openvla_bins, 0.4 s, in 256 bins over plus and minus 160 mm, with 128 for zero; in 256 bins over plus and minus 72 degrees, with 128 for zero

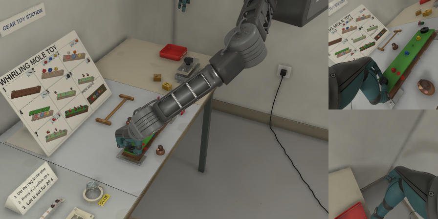R 87 -504 1797, -21 91 36, -14 -39 91, 72, tips 15 -12 123, 16 105 124, 6 44 75, -10 40 66. L -112 141 1219, -2 81 59, 69 44 -58, 12, tips 18 -28 107, 18 -66 107, 7 -44 66, -10 -42 58. Base. Camera 862, 1 -80 -59

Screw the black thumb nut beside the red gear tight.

128 128 128 128 128 128 191 128 128 128 128 128 128 128 128 128 128 128 128 127 127 128 130 78 92 41 129 130 128 128 126 128 128 127 127 128 128 127 128 128 128
